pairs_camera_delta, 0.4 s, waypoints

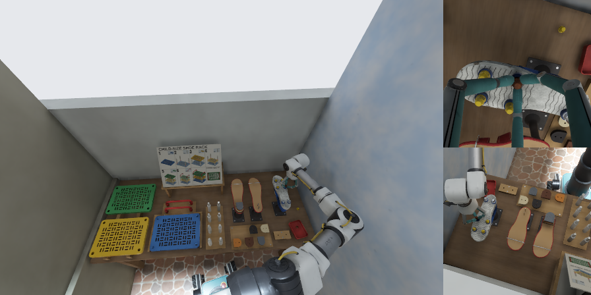R 456 271 1189, 1 66 75, -21 74 -64, 10, tips 0 -11 198, 10 5 199, -9 6 199. Base. Camera 2034, -1 -66 -75

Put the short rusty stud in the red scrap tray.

position x=+0 y=-5 z=-7 rotation rx=+0.2 ry=+0.3 rz=+0.1 grip=-10 thumb thumb_x=+0 thumb_y=+9 thumb_z=-3 index index_x=-14 index_y=-6 index_z=-6 middle middle_x=+12 middle_y=-8 middle_z=-5 | base forward=+0 left=+0 turn_left=+0.0
